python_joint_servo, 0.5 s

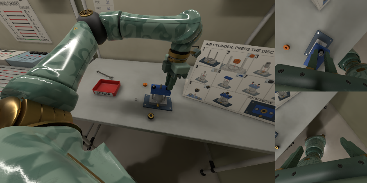R joints 146 45 -102 100 -104 129 -171, 464 -227 263, 0 0 -100, 0 -100 0, 110. L joints 127 36 -102 101 143 -108 57, 512 161 131, 0 0 -100, -65 -76 0, 20. Torso joints 219. Base. Head 42 44. Camera 181 55 396, 54 48 -69, 67 -75 0
right.servo_j([2.540, 0.786, -1.779, 1.748, -1.817, 2.254, -2.980])
right.gripper.move(0.110)
left.servo_j([2.210, 0.633, -1.776, 1.760, 2.496, -1.883, 0.989])
left.gripper.move(0.020)
torso.move(0.219)
base.move(0.000, 0.000, 0.000)
head.move(0.729, 0.765)

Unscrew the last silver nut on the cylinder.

left.servo_j([2.013, 0.643, -1.516, 1.759, 2.501, -2.131, 0.008])
